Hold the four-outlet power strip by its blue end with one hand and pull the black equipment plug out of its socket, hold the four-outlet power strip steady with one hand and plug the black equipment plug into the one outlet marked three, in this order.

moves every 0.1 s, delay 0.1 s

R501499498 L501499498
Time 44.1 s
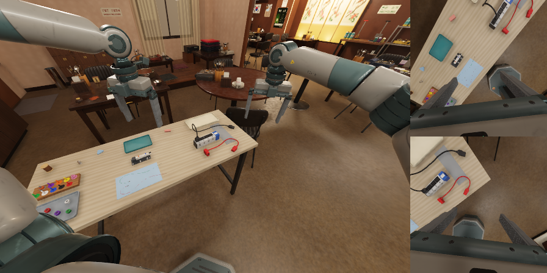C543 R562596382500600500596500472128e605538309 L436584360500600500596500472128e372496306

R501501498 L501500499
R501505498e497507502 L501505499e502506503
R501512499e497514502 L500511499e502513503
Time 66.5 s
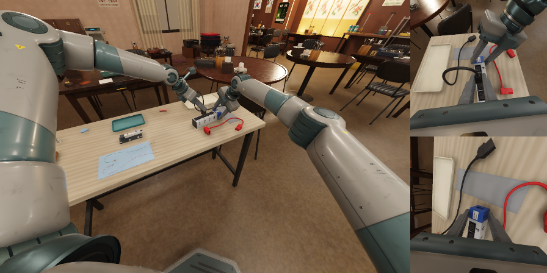C543 R514616427467586540550552430056e571560323 L496600415552577536557499418021e400515340

L510508507
R504522496 L505508504
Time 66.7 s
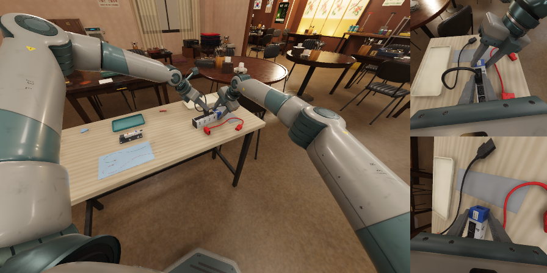C543 R514616426467586540550552430056e571560323 L498601417553577536557499418021e403516342

hold
L501503500
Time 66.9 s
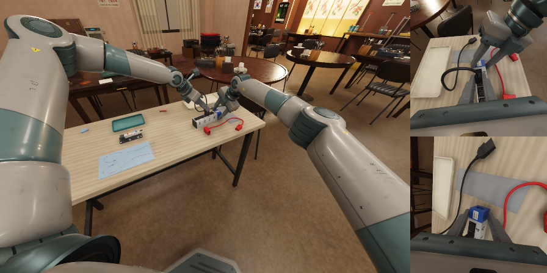C543 R514616426467586540550552430056e571560322 L499602418553577537557500418021e404517343

hold
hold
hold
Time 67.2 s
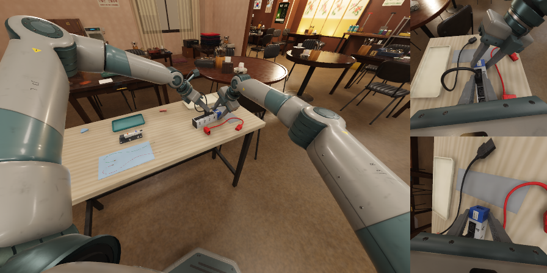C543 R514616427467586540550552430056e571560323 L499602418553577537558500418021e404517343

hold
hold
L500501500
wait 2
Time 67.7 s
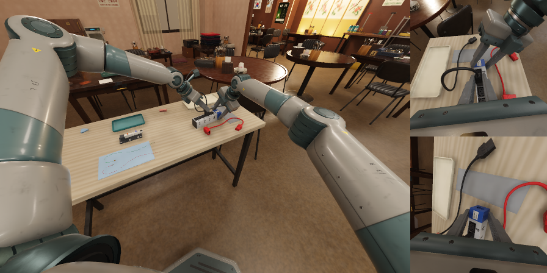C543 R514616427467586540550552430056e571560323 L499602418553577537558500418021e404517343

hold
L501501499501500500500
L501502499
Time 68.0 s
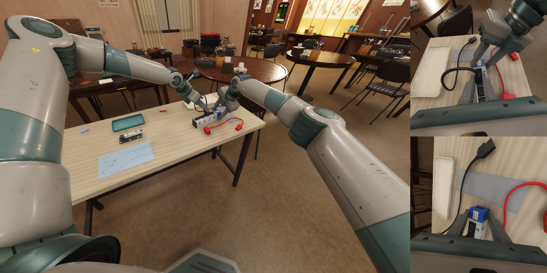C543 R514616427467586540550552430056e571560323 L499602418553577537558500418021e404517343

hold
L501503501
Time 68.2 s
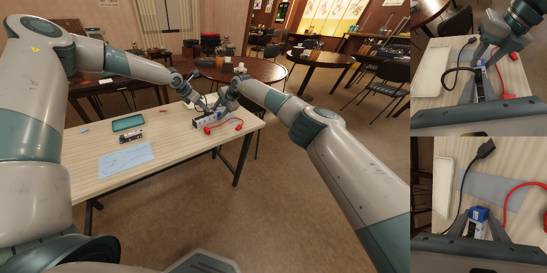C543 R514616427467586540550552430056e571560323 L499603417553576537558500418021e404517343

L501505501
L501507500
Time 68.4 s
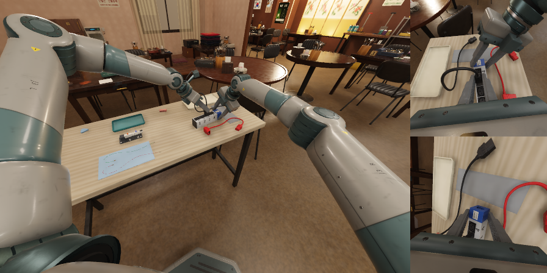C543 R514616427467586540550552430056e571560323 L499603417553576537558500418021e404517343

L501509500
L501509500
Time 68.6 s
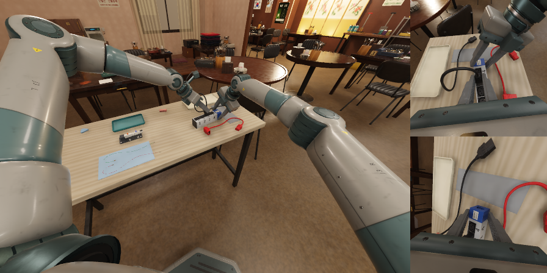C543 R514616427467586540550552430056e571560323 L499604417553576537558500418021e404517343

L500508500
L500505500499500500500
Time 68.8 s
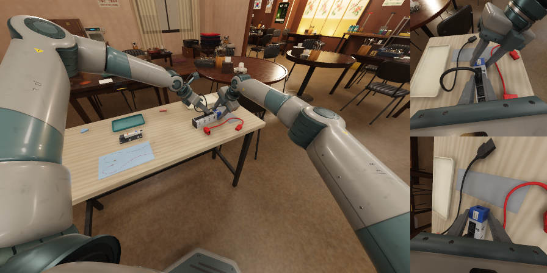C543 R514616427467586540550551430056e571560323 L499605418553576538558500418021e404517343

hold
hold
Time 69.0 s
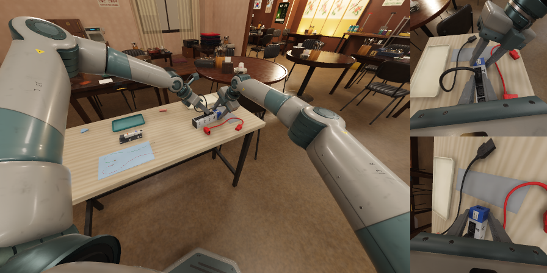C543 R514616427467586540550551430056e571560323 L499606418553576538558500418021e404518343

hold
L500507500
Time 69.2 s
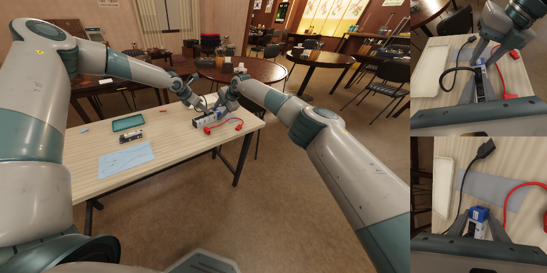C543 R514616427467586540550551430056e571560323 L499606418554576538558500418021e404518344

L500512500
L500517500
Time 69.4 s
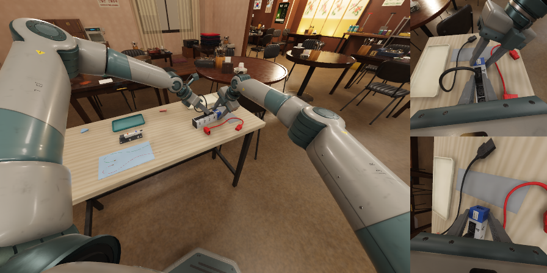C543 R514616427467586540550551430056e571560323 L499606418554575538558500418021e404518344

L500522500
L500525500
